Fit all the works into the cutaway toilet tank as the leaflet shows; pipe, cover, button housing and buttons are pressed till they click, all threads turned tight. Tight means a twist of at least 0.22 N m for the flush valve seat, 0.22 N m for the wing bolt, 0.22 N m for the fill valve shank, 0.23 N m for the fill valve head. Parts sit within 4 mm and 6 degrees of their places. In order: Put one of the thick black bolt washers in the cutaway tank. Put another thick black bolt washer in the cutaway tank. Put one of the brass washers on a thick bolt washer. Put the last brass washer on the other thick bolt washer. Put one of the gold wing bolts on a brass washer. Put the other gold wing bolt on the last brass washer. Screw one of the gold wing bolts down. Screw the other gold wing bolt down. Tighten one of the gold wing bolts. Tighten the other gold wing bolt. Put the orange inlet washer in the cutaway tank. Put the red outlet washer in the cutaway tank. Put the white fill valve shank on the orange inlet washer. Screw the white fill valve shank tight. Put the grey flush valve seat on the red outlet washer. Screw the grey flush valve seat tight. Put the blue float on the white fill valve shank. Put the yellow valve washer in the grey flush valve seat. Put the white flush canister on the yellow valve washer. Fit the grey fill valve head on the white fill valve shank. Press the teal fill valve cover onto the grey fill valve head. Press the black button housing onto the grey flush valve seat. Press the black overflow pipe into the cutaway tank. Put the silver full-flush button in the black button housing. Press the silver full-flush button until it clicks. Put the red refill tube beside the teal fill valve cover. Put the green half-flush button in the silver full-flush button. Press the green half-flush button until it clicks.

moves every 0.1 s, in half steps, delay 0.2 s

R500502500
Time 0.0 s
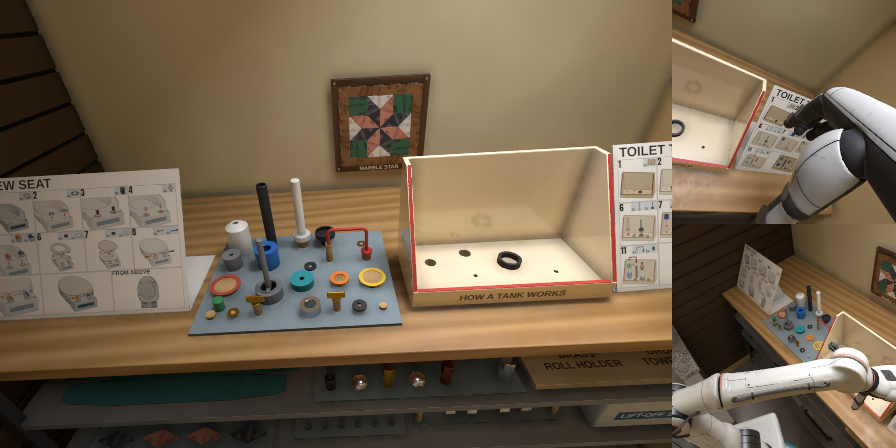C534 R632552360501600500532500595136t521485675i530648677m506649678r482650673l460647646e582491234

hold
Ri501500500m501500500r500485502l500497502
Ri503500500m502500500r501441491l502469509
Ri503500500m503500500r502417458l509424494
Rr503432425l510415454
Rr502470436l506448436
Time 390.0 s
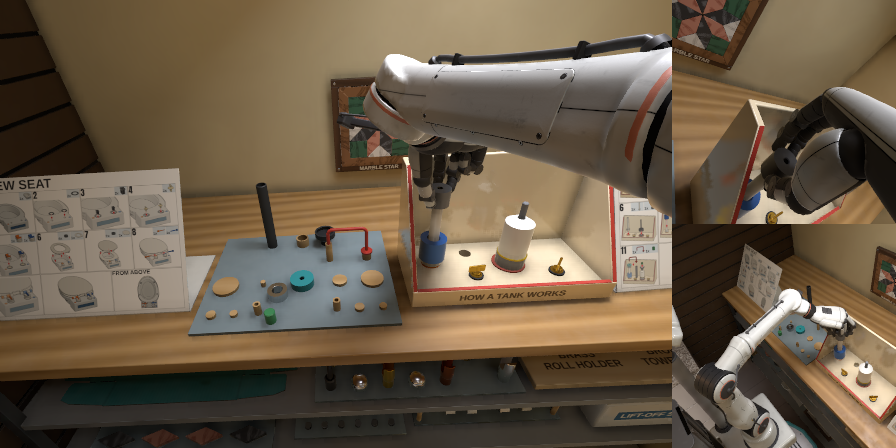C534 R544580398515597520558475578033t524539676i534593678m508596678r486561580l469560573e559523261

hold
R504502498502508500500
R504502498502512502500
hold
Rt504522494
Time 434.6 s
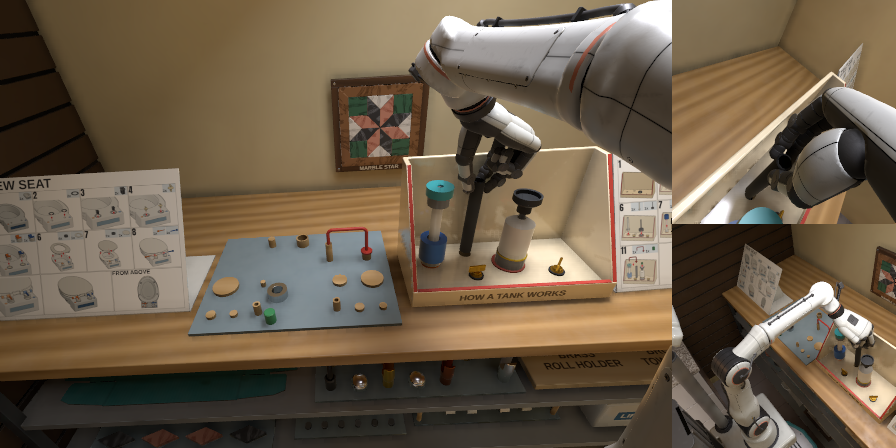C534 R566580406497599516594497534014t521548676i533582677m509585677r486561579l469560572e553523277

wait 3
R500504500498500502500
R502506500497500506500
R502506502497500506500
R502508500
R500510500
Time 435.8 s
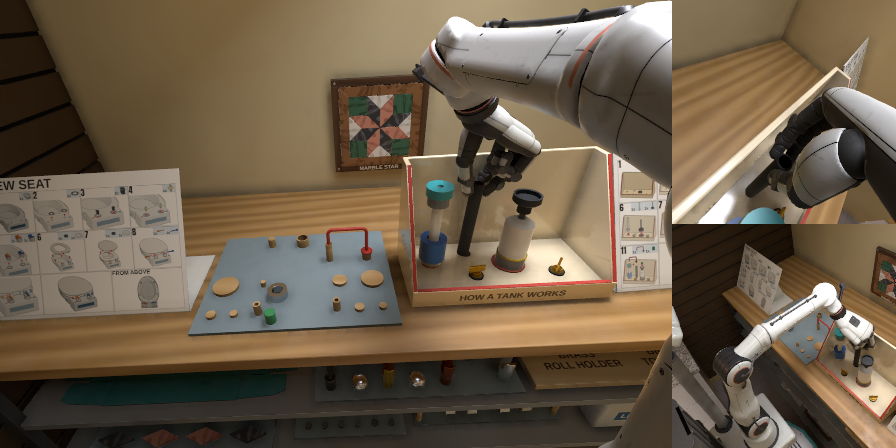C534 R566582406494599515594501534014t521548676i533582677m509585677r486561579l469560572e553523278

Rt505536485i497482492m499480490
hold
hold
hold
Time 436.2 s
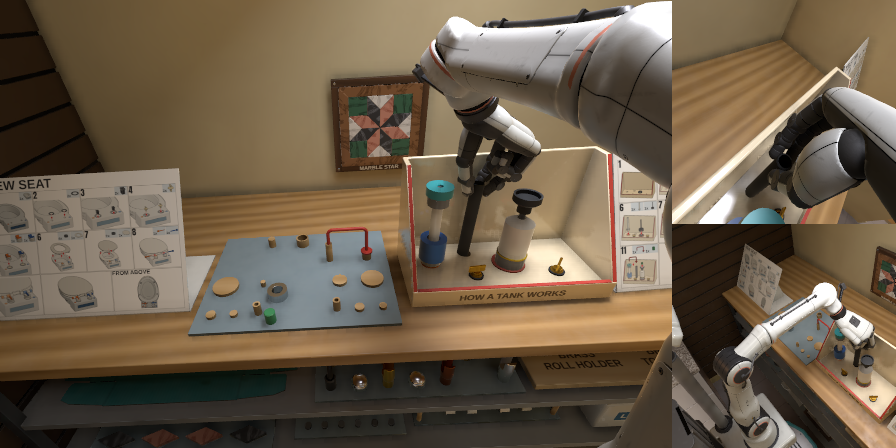C534 R566582406494599514594501534013t521549676i534581677m509585677r486561579l469560572e553523279

hold
Rt505534486i496484493
R500504498t504527490i496487495m499484492
R500506498t504526491i496488496m499484493
R500508500t504528490i497486495m500483492
R500510500t505532487i497484493m500482491
Rt505537485i496481492m499480490
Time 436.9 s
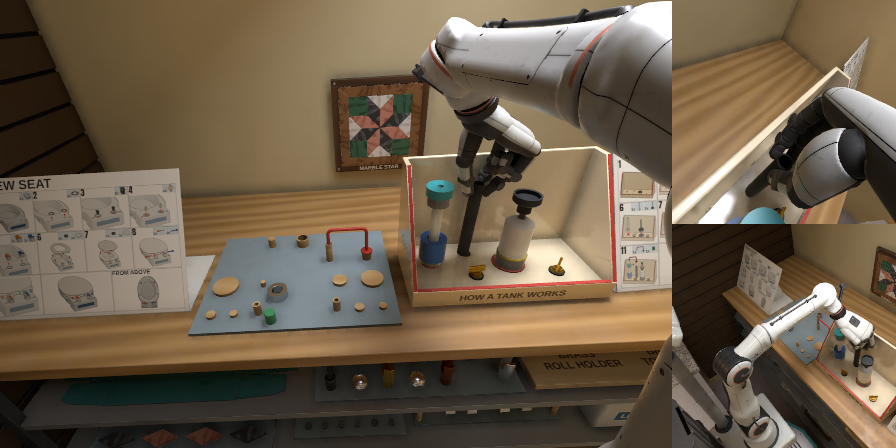C534 R566582406494599515594501534013t521548676i533582677m508585677r486561579l469560572e553523279

R500508498t505538483m499479489
R500506500t505538484
hold
R500504498
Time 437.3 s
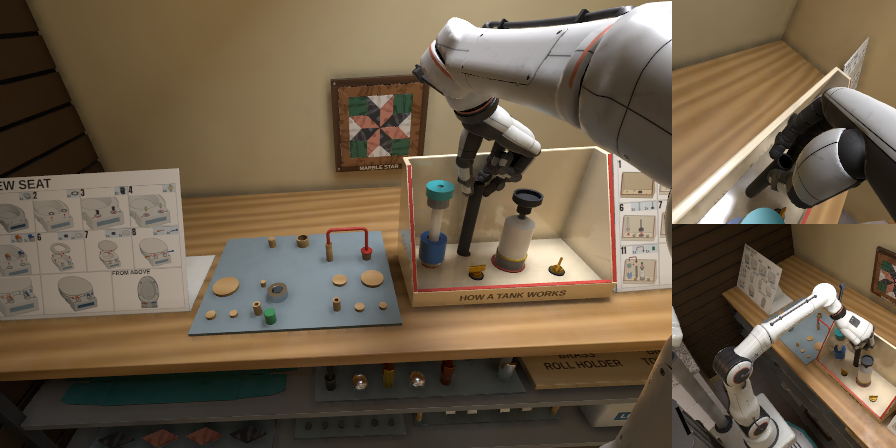C534 R566582406494599515594501534013t521549676i533581677m509585677r486561579l469560572e553523279

R498502498
R498504500
R500502502t505537485m498479490
R500500502i496482493m498480490
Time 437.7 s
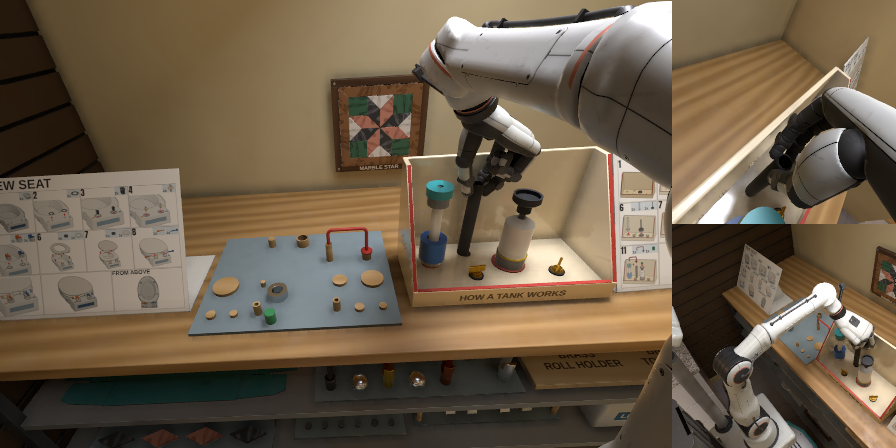C534 R566582406494599514594501534013t521548676i533581677m510585677r486561579l469560572e553523279

R502502502m498479490
R502506502t504530489i497485495m499483492
R502508500t504526491i498487495m499485493
R500510498t504528489i497486494m500484492
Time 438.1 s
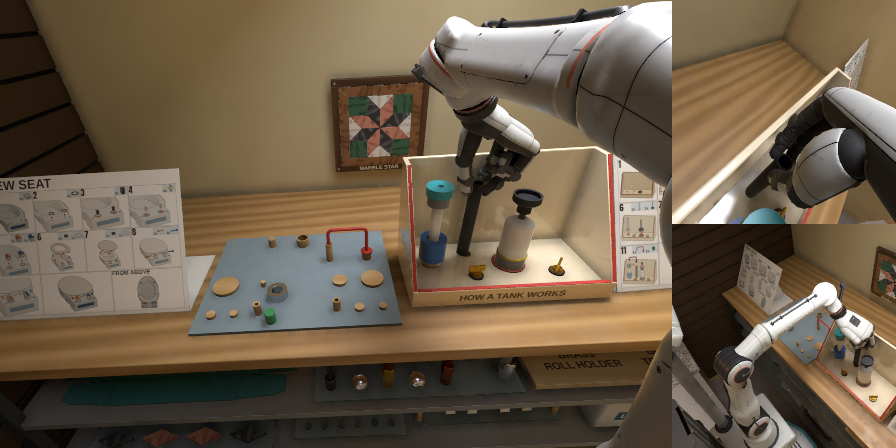C534 R566582407494599514594501534013t521548676i533582677m508585677r486561579l469560572e553523279

Rt504532487i497484493m500482491
Rt505536485i496482493m499480490
R502506500t505538484i496481493m499479490
hold
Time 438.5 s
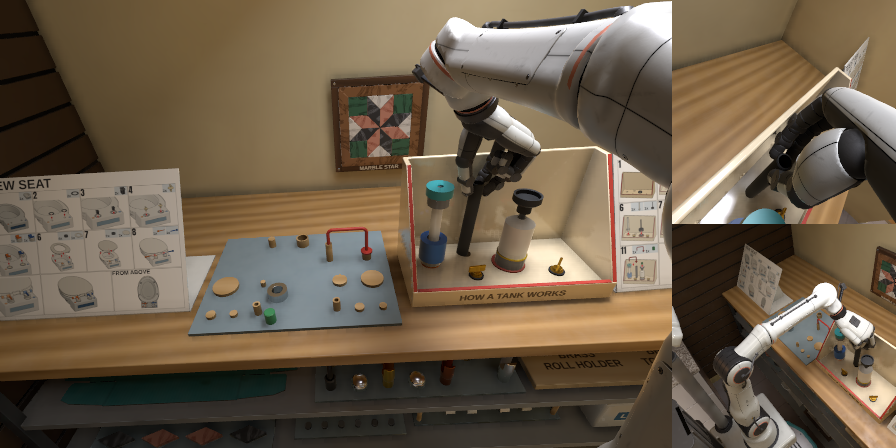C534 R566582407494599515594501534013t521548675i534581677m509585677r486561579l469560572e553523279

R502504498i496481492
hold
R502504496
R500502496
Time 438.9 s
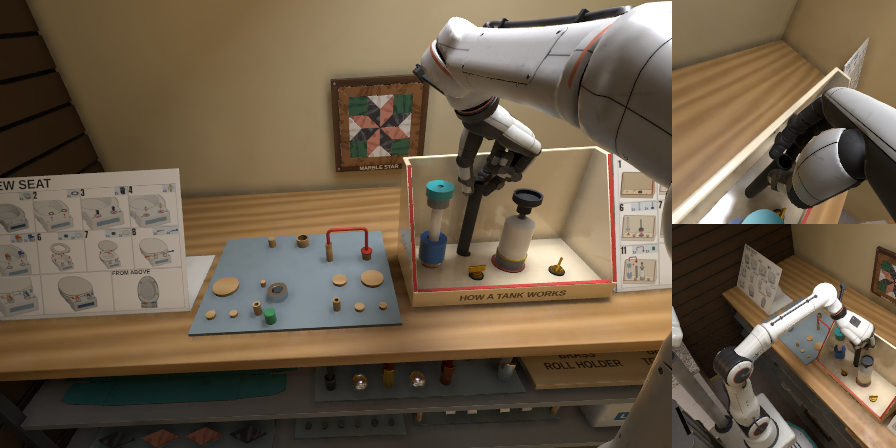C534 R567582407494599514594501534013t521548676i534581677m510585677r486561579l469560572e553523279

hold
R500504498t505534487i496484494m498481491
R500506498t504527491i497487495m498484493
R500508500t504530489i497485494m499483492
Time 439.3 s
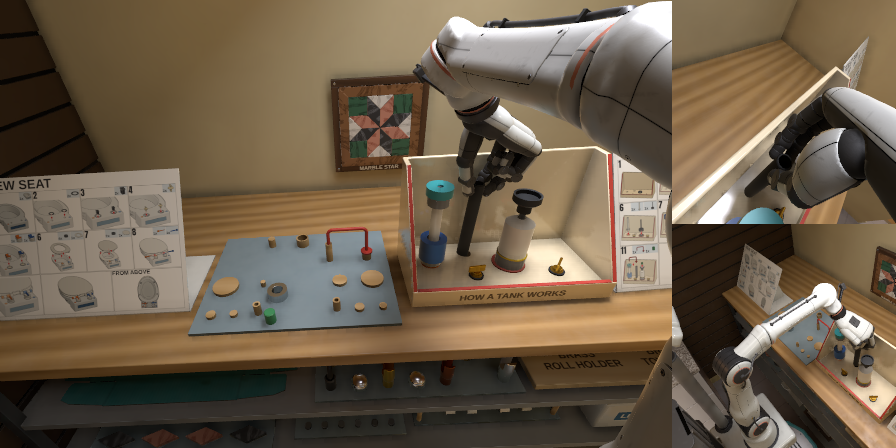C534 R566582406494599514594501534013t521548676i534581677m509585677r486561579l469560572e554523278

Rt504534486i497483493m500481490
Rt505539484i496481492m500479490
R500506496
R498504496
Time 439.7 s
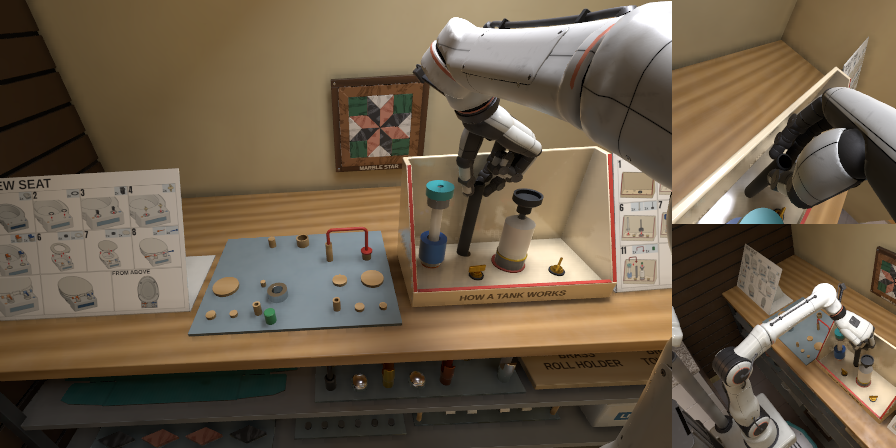C534 R567582406494599515594501534013t521548676i534581677m509585677r486561579l469560572e554523278

R496504500m498479489
R496502502
R496504500
R500506500t505537485i496482493
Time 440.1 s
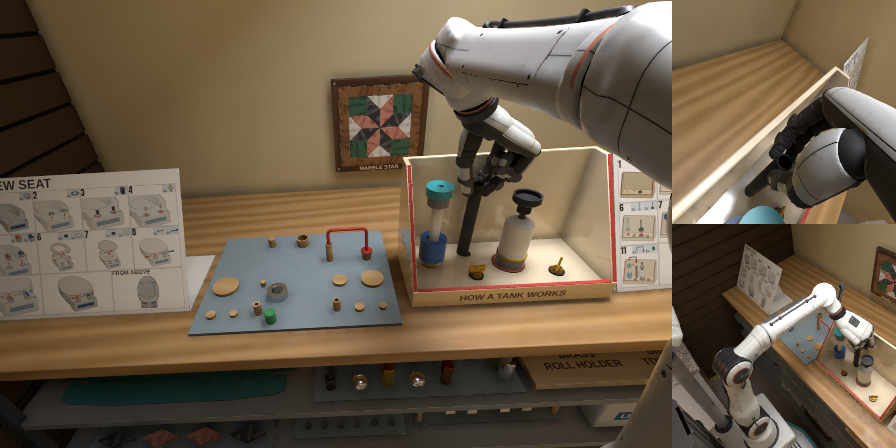C534 R566582406494599514594501534013t521548676i534581677m509585677r486561579l469560572e553523278

Rt504531488i497486494m498483491
R500508498t504533487i497485494m498482491
R500508498t505537485i496483493m499480490
R500506500t505539484i496482493m500479490
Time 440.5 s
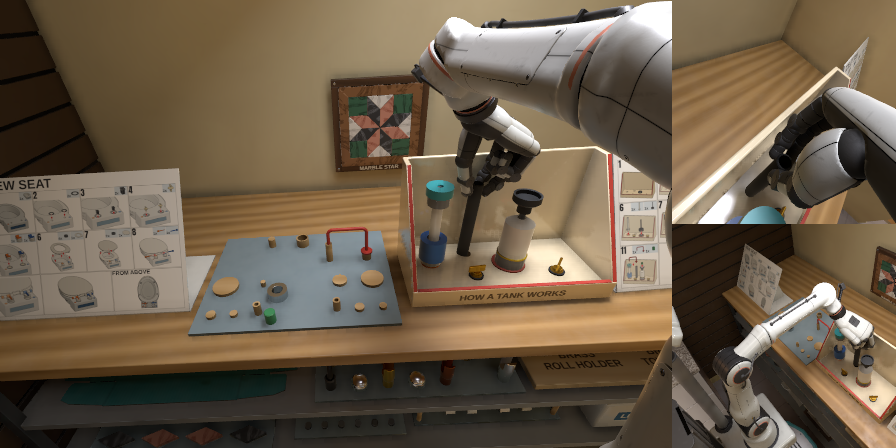C534 R566582406494599515594501534013t521548676i534581677m508585676r486561579l469560572e553523278

R498504502
R498506502i496482492
R500504502
R500502504
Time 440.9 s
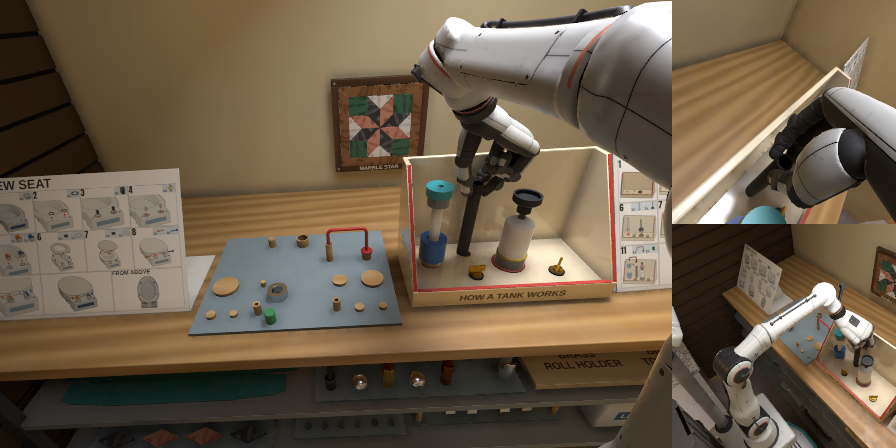C534 R566582406494599514594501534013t521548676i534581677m509585677r486561579l469560572e553523279

R500502502
R502500500t505537485m499480490
R504502502t504530489i497486495m499483492
R504504502t504526491i497488496m499485493
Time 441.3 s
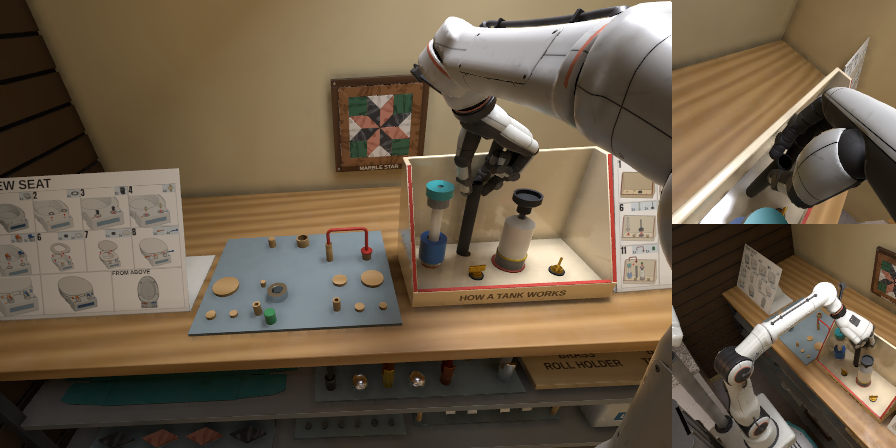C534 R566582407494599514594501534013t521548676i533581677m509585677r486561579l469560572e553523279

R502508500
Rt504531489i497485494m500483492
R498510498t504535486i497483493m500481491
R498508498t505539484i497481492m499479490
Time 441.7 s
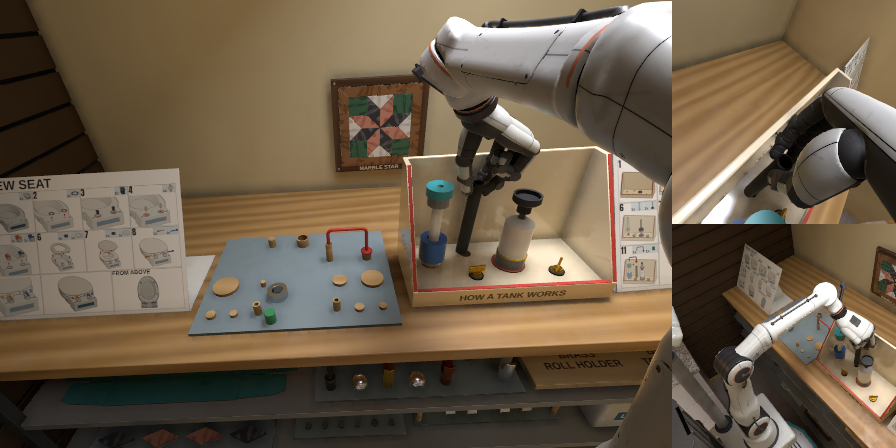C534 R566582407494599515594501534013t521548676i533581677m508585677r486561579l469560572e553523279

R502506500
R504506500
R504504500m500479489
R504502500
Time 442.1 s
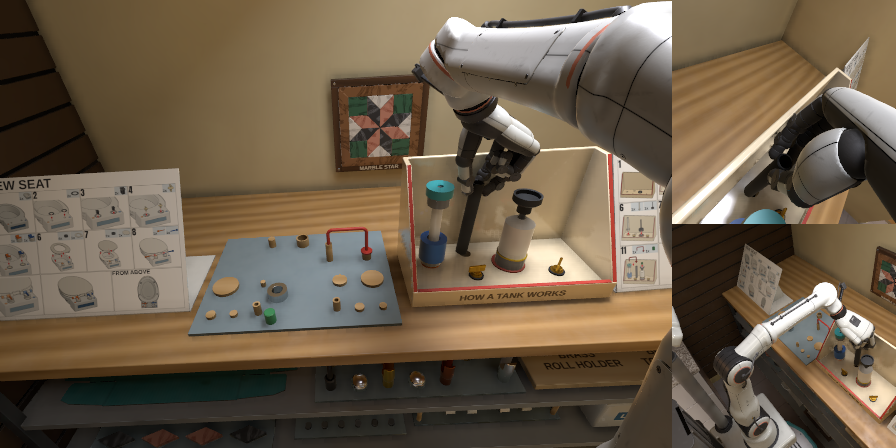C534 R566582407494599515594501534012t521549676i535580677m507584677r486561579l469560572e553523279

R502504500
R502502498t505537485i495483493m500480490
Rt503530488i496486494m500483491
R504502498t503528489m501484492
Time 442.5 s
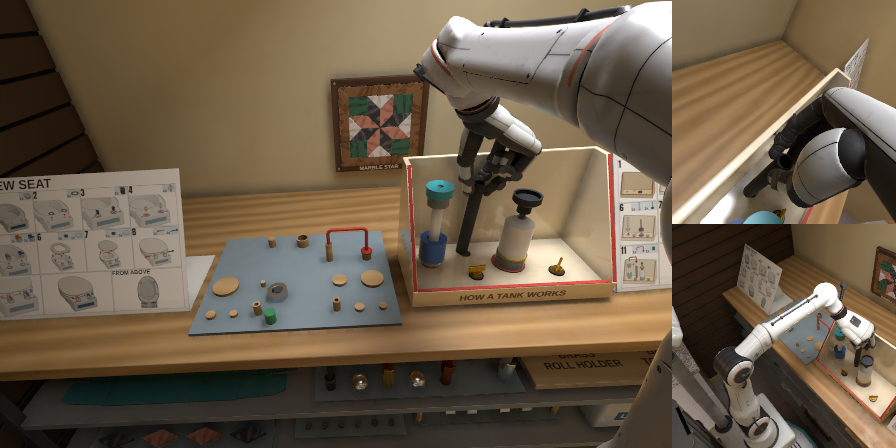C534 R567582407494599514594501534012t521549676i534581677m507585677r486561579l469560572e553523279

R502506498t503526491i497487495m501485493
hold
R500508498t503529489m499484492
R500508500t504533487i497485494m499482491
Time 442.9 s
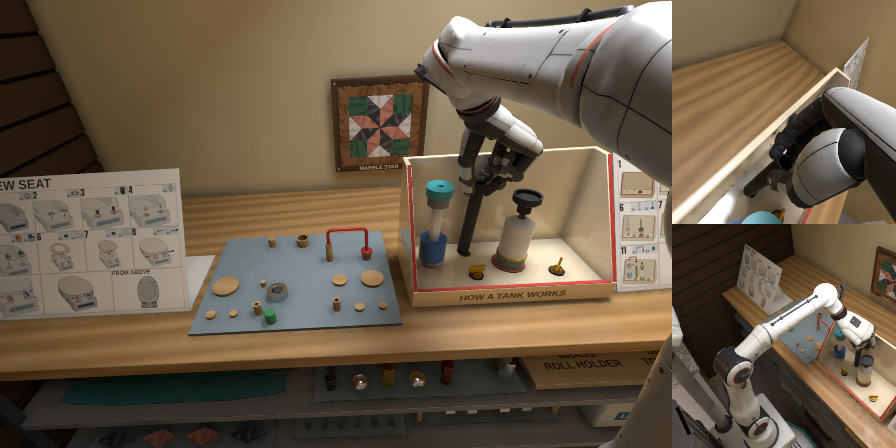C534 R567582406494599515594501534013t521548676i533581677m509585677r486561579l469560572e554523279

R498508500t505537484i496483493m499480490
Rt505539483i496482492
R500506496m499479490
Rt505538484
R500504496
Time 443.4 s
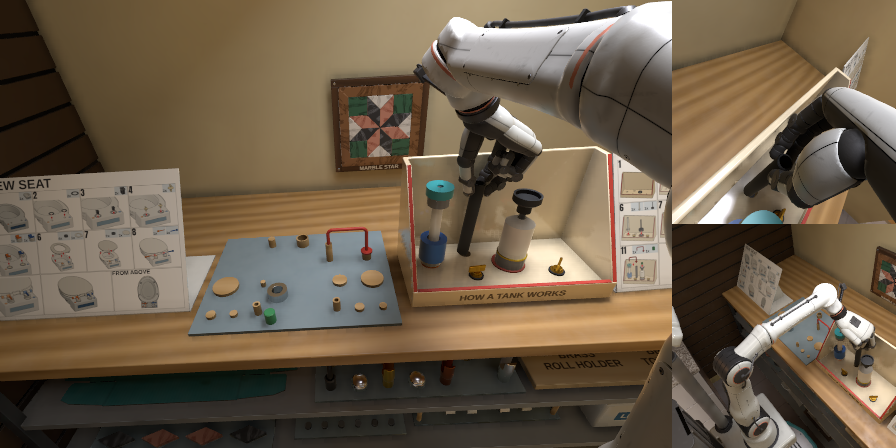C534 R567582406494599515594501534013t521549676i533581677m509585677r486561579l469560572e554523278

R498502498
R498504498
R498502496t505537485i497482493m499480490
Rt504530489i497486495m500483492
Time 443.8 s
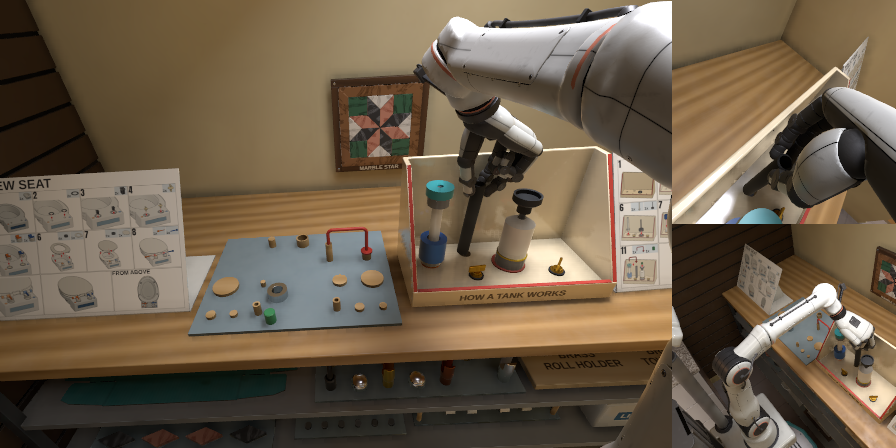C534 R567582406494599514594501534013t521548676i533581677m508585677r486561579l469560572e554523278

R500504498t503529489
R500506500t503526491i497488496m500485493
R500508500t503530488i497485494m499483491
Rt504535486i497483493m499481490
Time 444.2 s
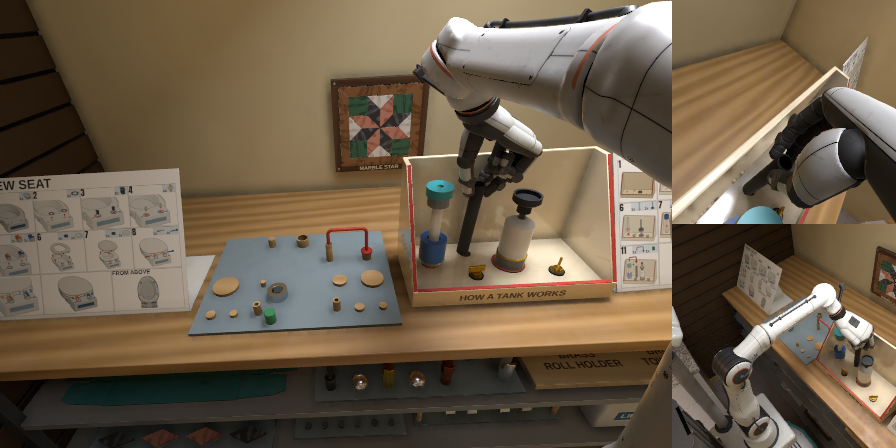C534 R567582406494599515594501534013t521548676i533581677m509585677r486561579l469560572e554523278

R500508500t505538483i496481492m499479489
R498506500t505538484
R496504498
hold
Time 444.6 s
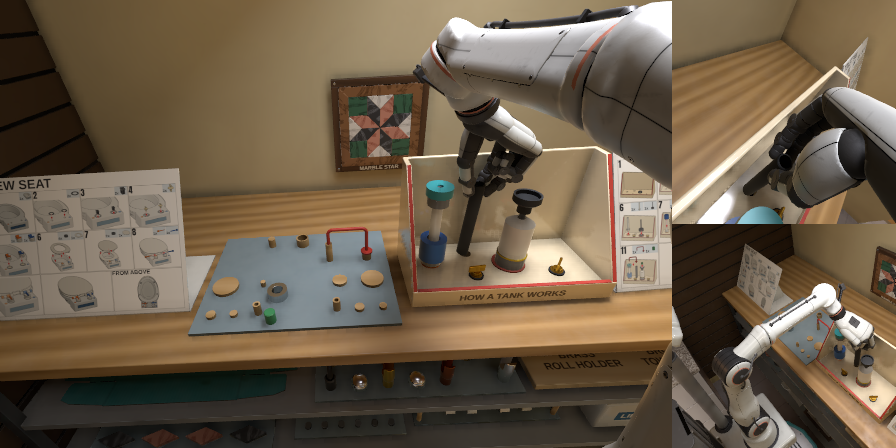C534 R566582406494599515594501534013t521549676i534581677m509585677r486561579l469560572e554523278

R498502500
R496502502
R498506500t505537484i496483493m498479490
Rt504530489i497486495m499483492
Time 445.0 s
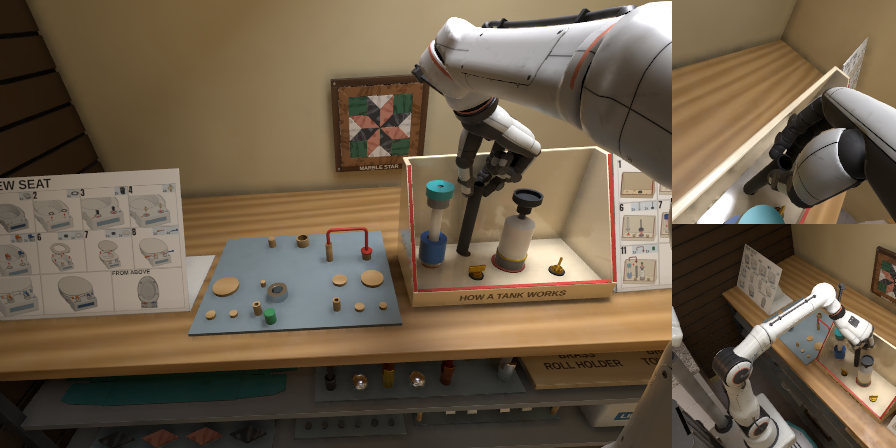C534 R566582406494599514594501534013t521548676i534581677m509585677r486561579l469560572e553523278

R502508498
Rt504534486i497484493m500481490
R500506500t505538483i496482492m499479489
R496504500t505538484
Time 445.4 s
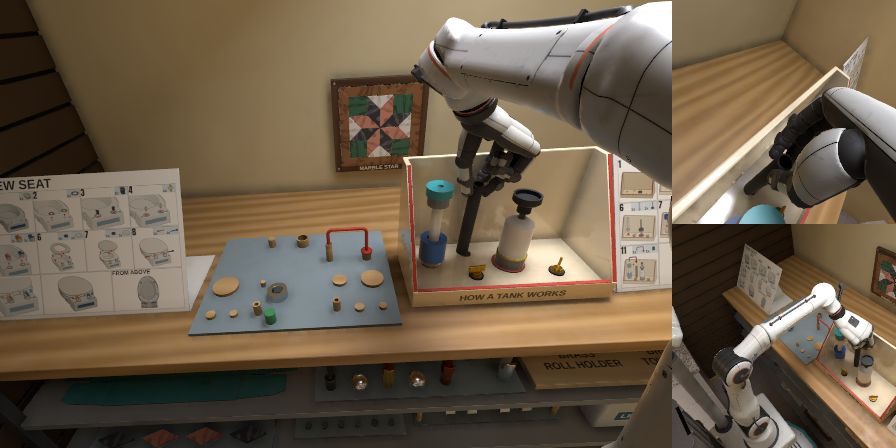C534 R566582406494599515594501534013t521548676i534581677m509585677r486561579l469560572e554523278

R498504502
R498502502
R500502502
R500506502t505537484i496483493m498479490
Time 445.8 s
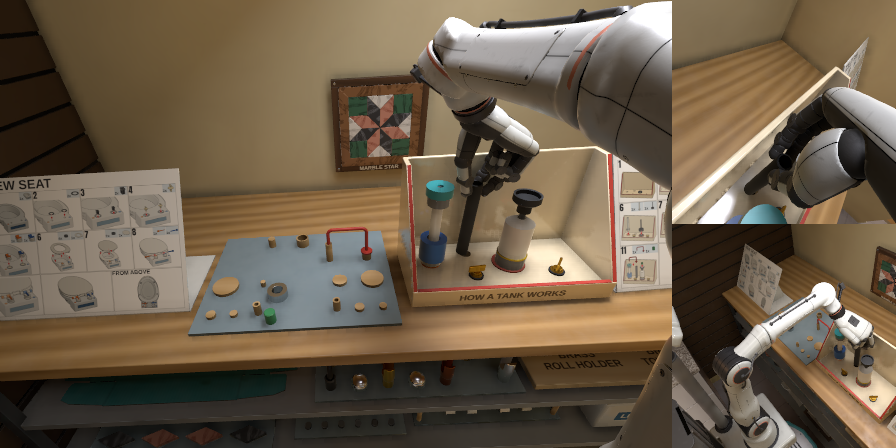C534 R565582406494599514594501534013t521548676i534580677m509585677r486561579l469560572e553523279

Rt504530489i496487495m498482492
R500508498
Rt505534486i496484494m500480491
Rt506538483i497482492m500479489
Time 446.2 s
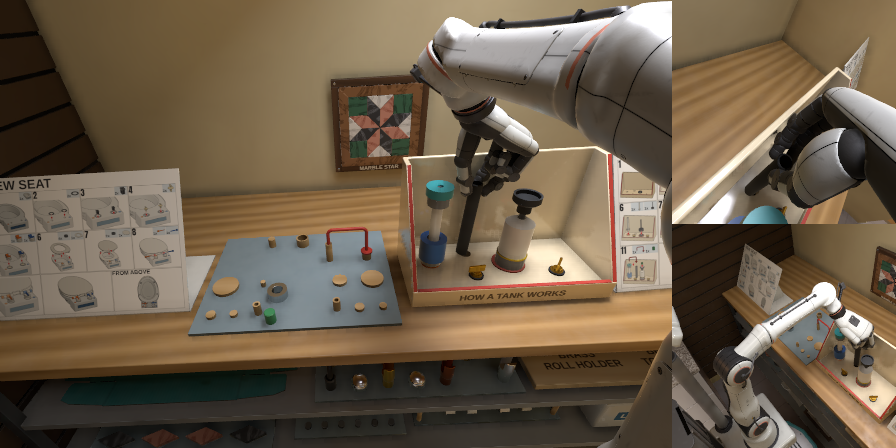C534 R566582407494599515594501534013t520549676i533581677m507585677r486561579l469560572e553523279

R500506502
Rt506538484
R502504502
R502502502
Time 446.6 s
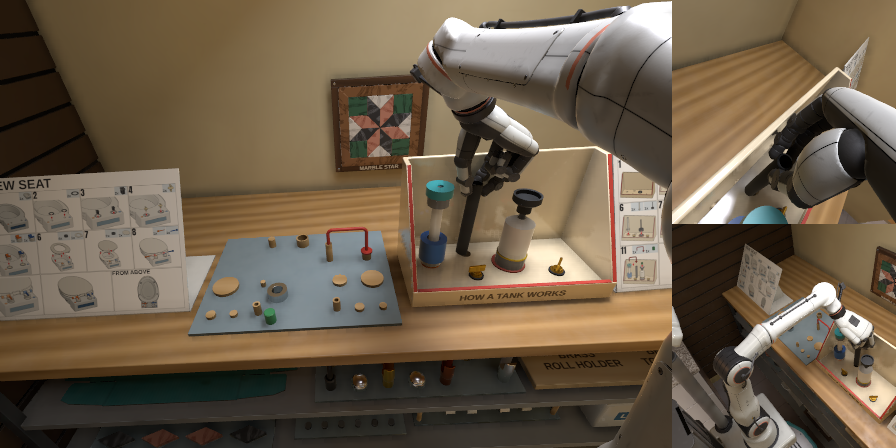C534 R566582407494599514594501534012t521549676i534580677m508585677r486561579l469560572e553523279

hold
R502500502
R504500504
R504504504
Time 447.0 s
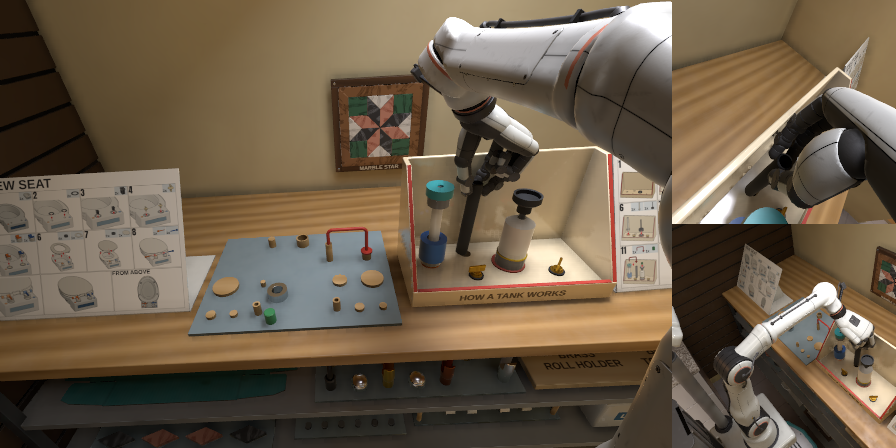C534 R566582407494599514594501534012t521549676i534580677m508585677r486561579l469560572e553523279

R500506500
R500510498
hold
R500512500
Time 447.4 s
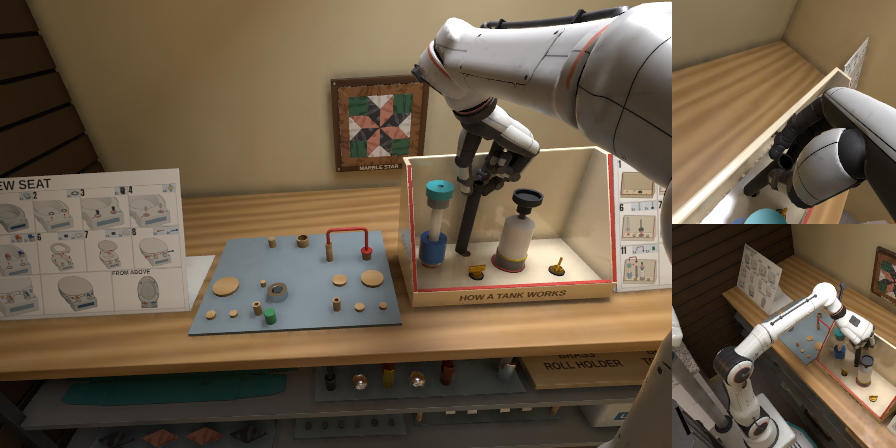C534 R566582407494599515594500534012t521549676i534580677m508585676r486561579l469560572e553523279

hold
hold
R500510500
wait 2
R500508500
R502506502
R504506504
R504504502
R504502502
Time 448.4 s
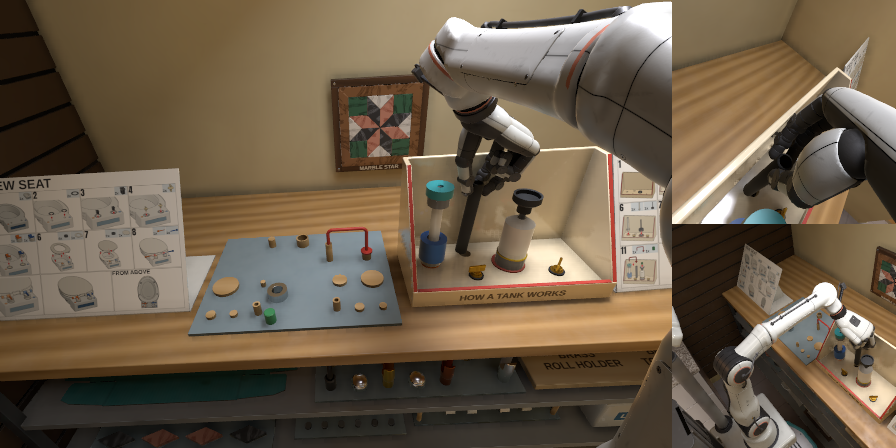C534 R566582407494599515594501534012t521549676i534580677m508585676r486561579l469560572e553523279

R502504500
R500506500
R500508500
hold
R502510500
R502508500
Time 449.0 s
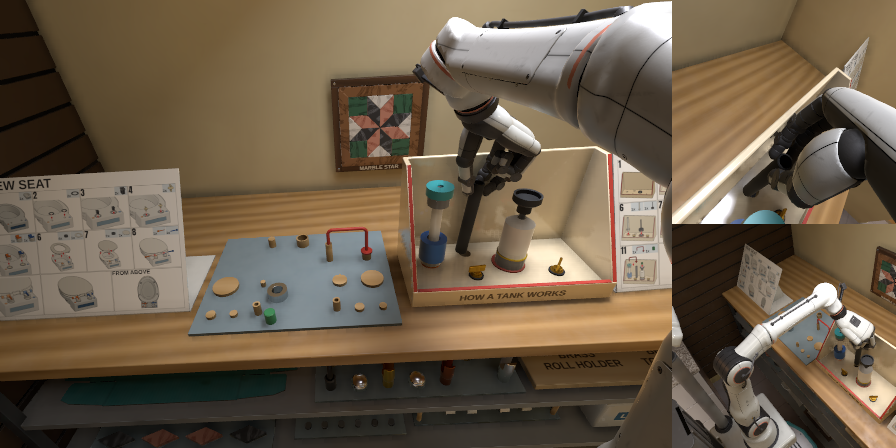C534 R567582407494599515594501534012t521549676i534580677m508585676r486561579l469560572e553523279

R504506498
hold
R504504500
R502502498
R502504496
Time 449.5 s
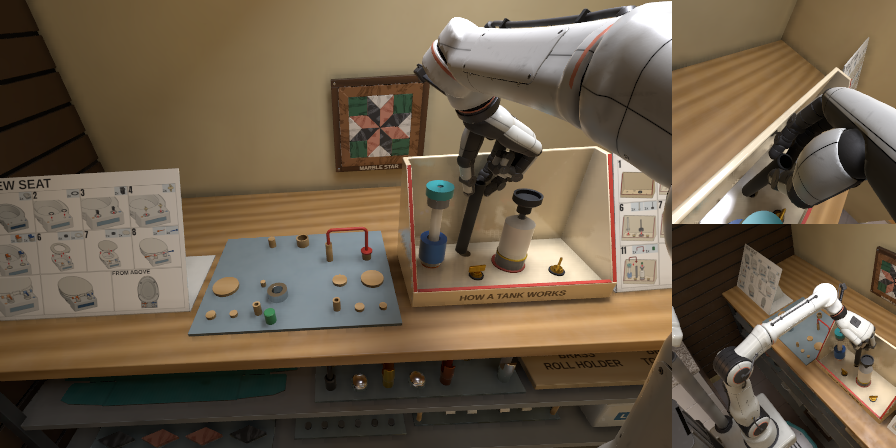C534 R567582407494599515594501534012t521549676i535580677m508585676r486561579l469560572e554523279

R500502496t506537484i495483493m499479490
R500502496t505530488i496486495m500483492
R500504498t504526491i497488496m500485493
R502506500
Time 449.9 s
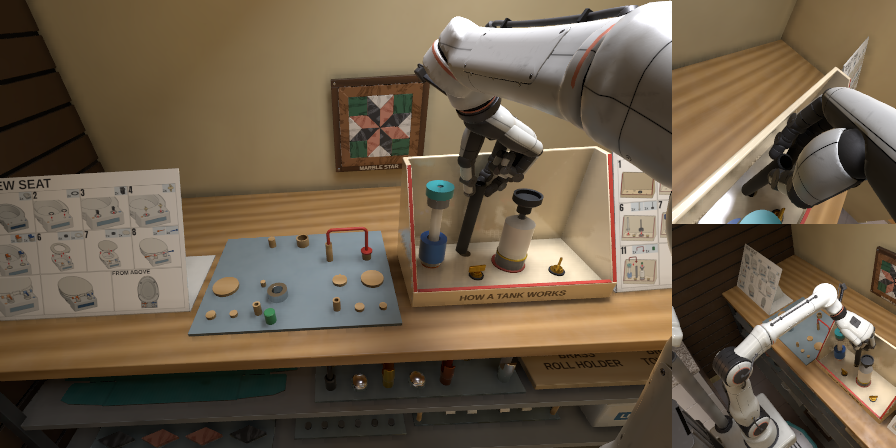C534 R567582406494599514594501534013t521549676i533581677m508585677r486561579l469560572e554523278

R502508500t504528490i497486495m500484493
R500508498t505533487i496484493m500482491
Rt505537484i496482492m499480490
Rt505539483i496481492m498479490
R498504498
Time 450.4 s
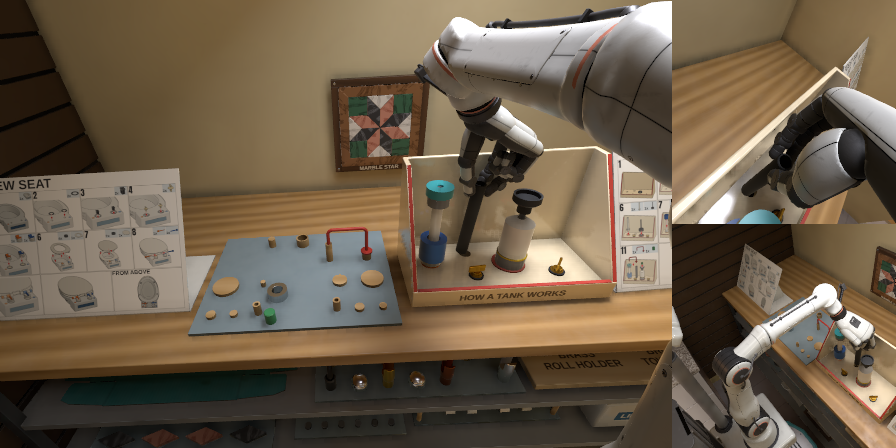C534 R567582406494599515594501534013t521548676i534581677m509585677r486561579l469560572e554523278

hold
R498504498
R496502498
R498504498
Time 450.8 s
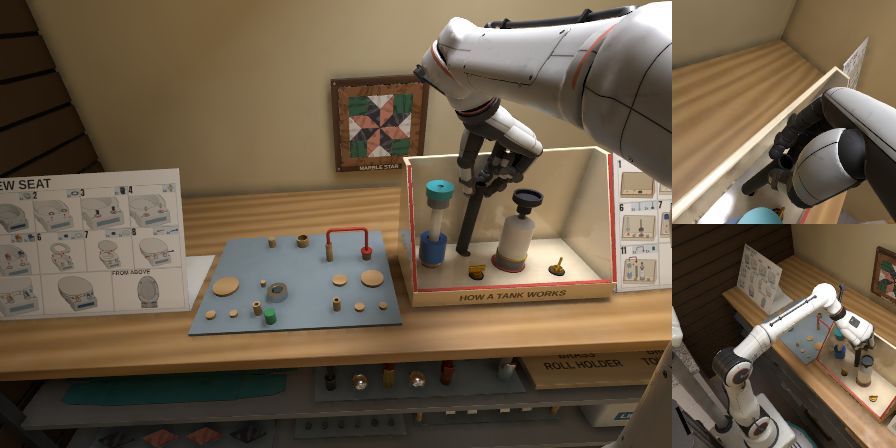C534 R567582406494599515594501534012t521549675i534580677m507585677r486561579l469560572e554523278

R500508498t505537485i495482493
R502508500t504530489i496486495m501482492
R500508500t505532487i496484493m501481491
R498508500t505536485i497481492m500480490
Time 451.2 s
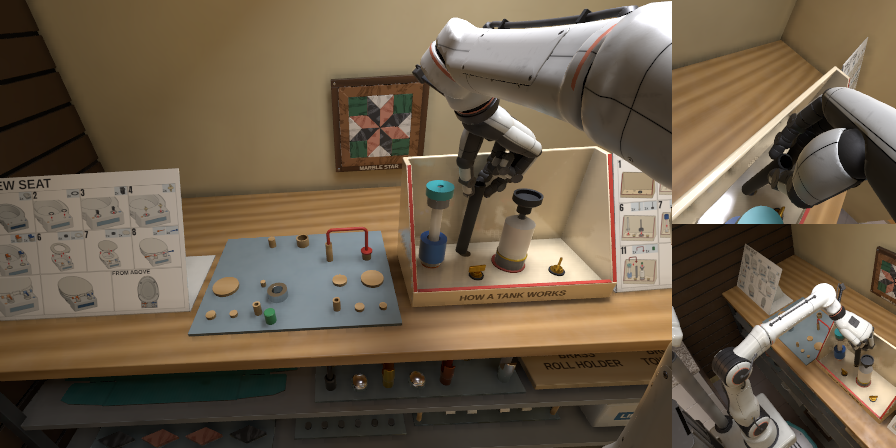C534 R566582406494599515594500534012t521549676i533581677m507585677r486561579l469560572e554523278

R496504498t505538484m499479490
R496506500i496481492
R496504500m500479489
R498502502
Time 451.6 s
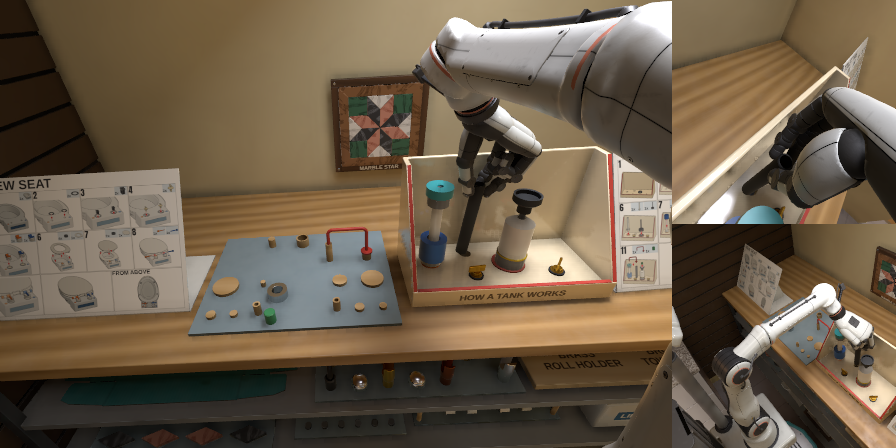C534 R566582406494599515594501534012t521549676i534581677m507585677r486561579l469560572e554523278

R498504502
R500502502t504533487i497483494m500481491
R500500502t504530489i497485494m500483492
R502504502t504531488m500482492
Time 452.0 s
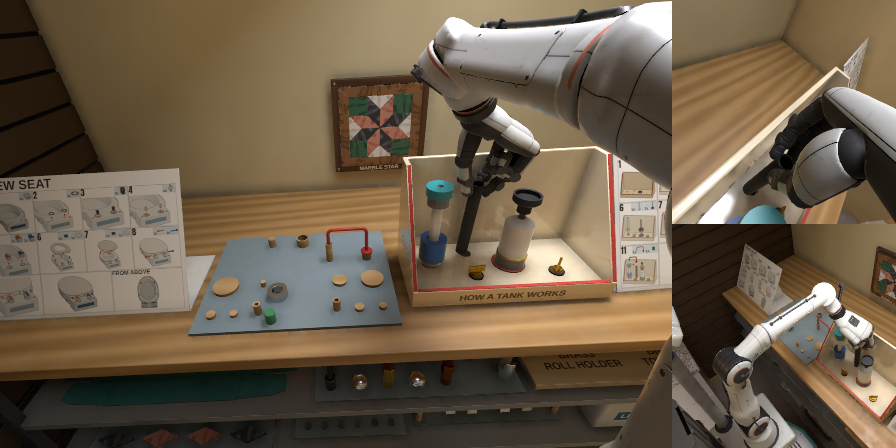C534 R566582406494599514594500534013t521549676i533581677m507585677r486561579l469560572e553523279

R502506500t503526491i497487495m501485493
R502508500t503528489i497486494m501484492
R500510498t504532487i497484493m500482491
Rt504537485i496482493m499480491
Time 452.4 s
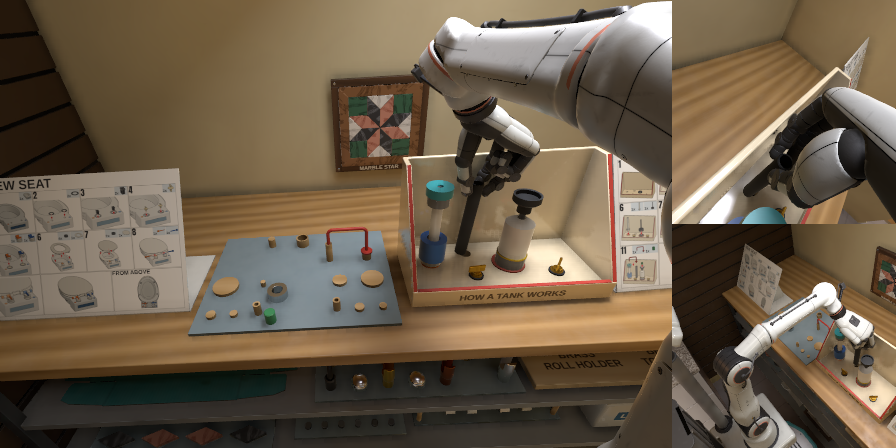C534 R566582407494599514594501534013t521548676i533581677m508585677r486561579l469560572e553523279

R500506500t505539483i496481492m499480490
R502504502
R502506500
R502508498
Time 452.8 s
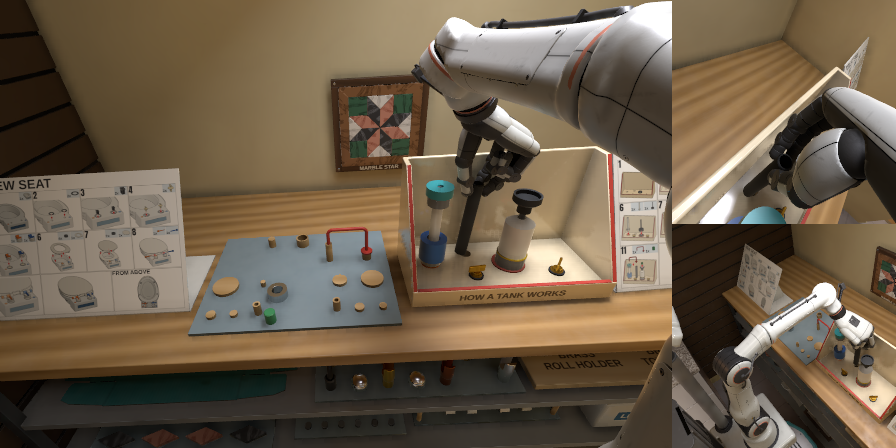C534 R566582407494599514594501534013t521548676i534581677m509585677r486561579l469560572e553523279

hold
R500510500
hold
hold
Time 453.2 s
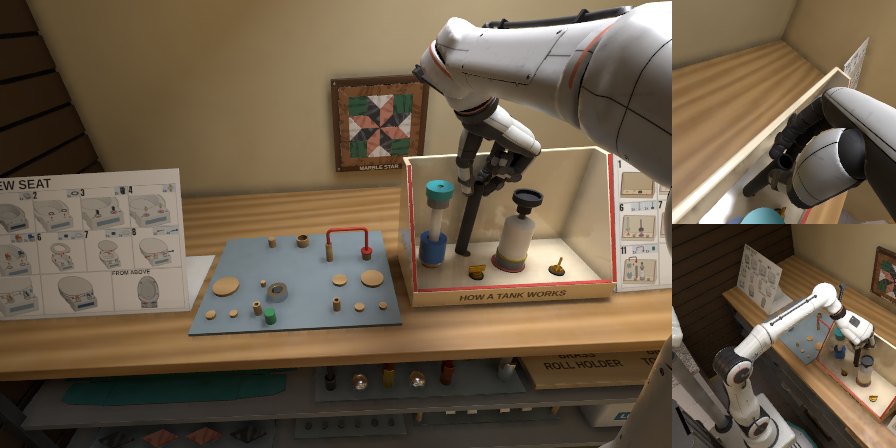C534 R566582406494599515594501534013t521549675i534581677m510585677r486561579l469560572e553523279

R500512500
R500516500
R500520500
R500524500
R500502500500500500500
Rt505539483i496482493m498481492
hold
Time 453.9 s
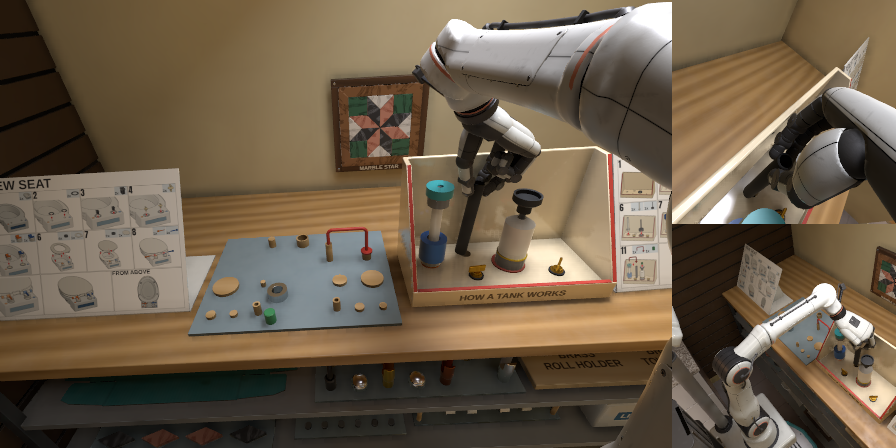C534 R566582406494599515594501534013t521549675i534581677m510585677r486561579l469560572e553523278

hold
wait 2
R498502498498500502500
R498498498
R500496500t505536485i496483493
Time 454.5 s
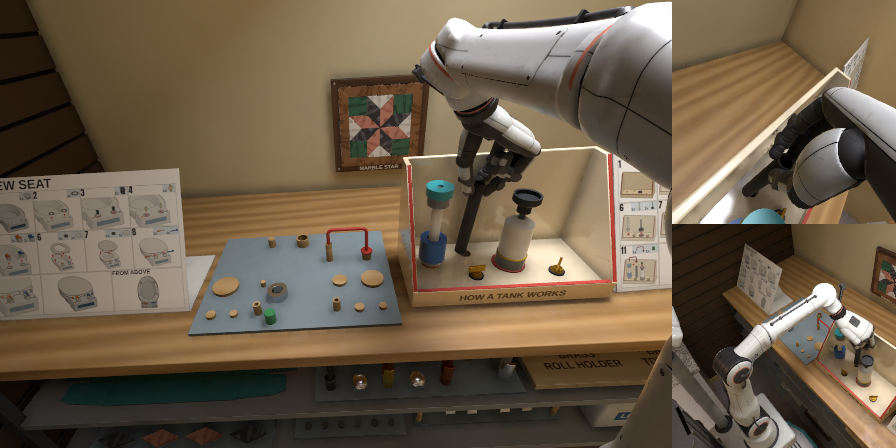C534 R566582407494599515594500535012t521549675i534581677m508586677r486561579l469560572e553523279

R502492500t504529489i497486494m500484493
R500492500498500494500t504526491i497487495m500485494
R498490500493500489500
Rt504529489i497486495m500484493
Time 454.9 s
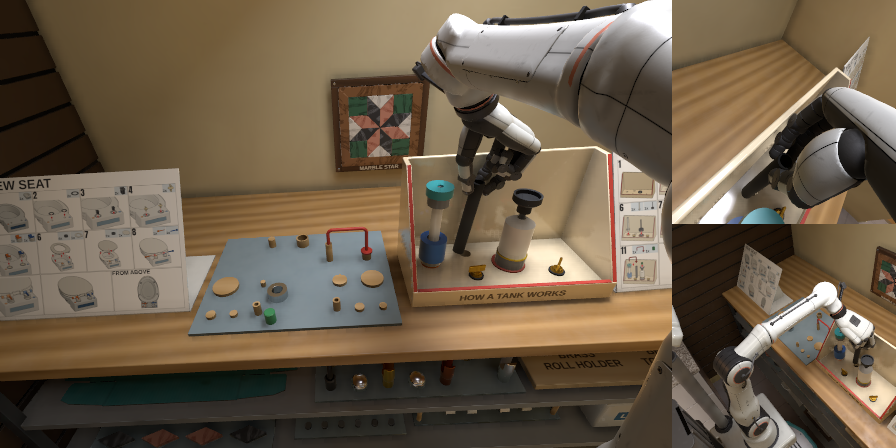C534 R566581406494599514594501534013t521549675i534581677m508586677r486561579l469560572e553523279

Rm500485493
Rt503527490i497487495m500486494
R500502500
hold
